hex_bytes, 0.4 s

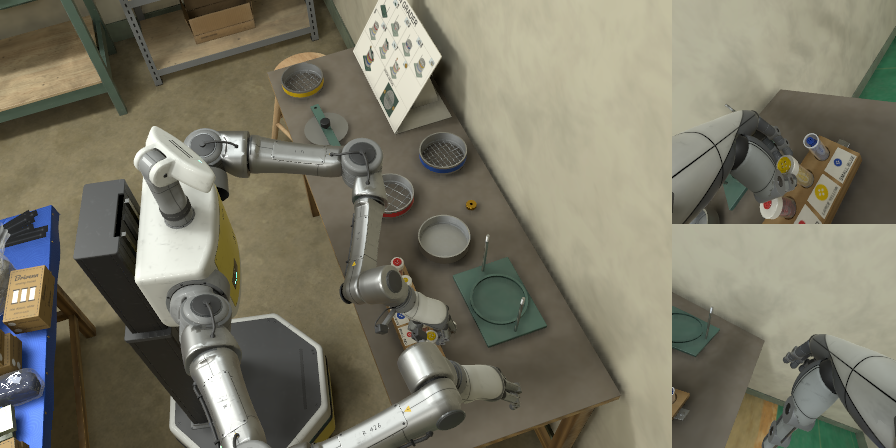R 145 1294 486, 0 100 0, 99 0 10, 104, tips 9 -10 133, 25 112 135, 7 113 135, -11 113 131. L 74 1483 708, 0 100 0, -99 0 14, 24, tips 15 -30 134, 26 -70 135, 6 -71 135, -12 -47 60. Base. Camera 1597, -8 81 58, 99 10 0

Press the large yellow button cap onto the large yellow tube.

8008008008008008000008008008008008008008008008008008008007FA7FE838800800800EB6800800800800800800800800800800800800800800800
